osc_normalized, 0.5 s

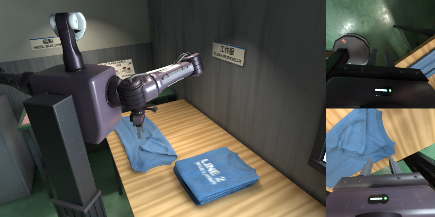R 286 -120 201, 0 0 -100, -96 -28 0, 48. L 292 361 114, 17 0 -99, 99 -2 17, 22. Base. Camera -629 -617 842, 84 33 -44, 34 -94 -6

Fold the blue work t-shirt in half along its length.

[0.071, -0.102, -0.025, -0.002, 0.005, 0.066, 0.21, 0.049, -0.302, 0.065, 0.034, 0.028, -0.302, 0.53, 0.000, 0.000, 0.000]
